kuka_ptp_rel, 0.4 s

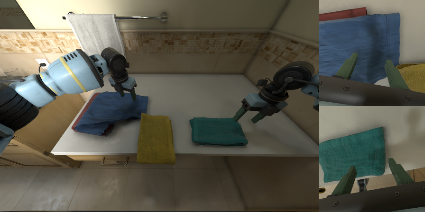R joints 133 67 -104 105 -82 84 -140, 491 -370 892, 0 8 -100, -6 -100 -8, 71. L joints 117 27 -83 76 79 -87 27, 644 166 890, 17 -1 -98, -36 -93 -5, 60. Torso joints 356. Base. Head 0 46. Camera 212 0 1258, 70 0 -72, 0 -100 0

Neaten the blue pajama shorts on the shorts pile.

L: PTP_REL {A1 -1.22, A2 -10.54, A3 -0.85, A4 -8.07, A5 -3.03, A6 -2.71, A7 18.09}
